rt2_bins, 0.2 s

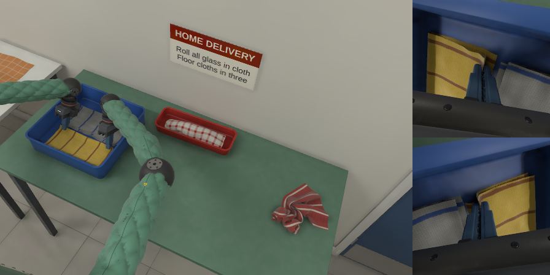R 782 274 879, -41 -12 -90, -91 -6 42, 2. L 765 517 879, -42 6 -90, 91 7 -42, 2. Camera 115 -472 2140, 58 24 -78, 47 -88 8

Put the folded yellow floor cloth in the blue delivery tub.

0 130 128 128 128 128 128 215 130 128 129 128 128 128 217
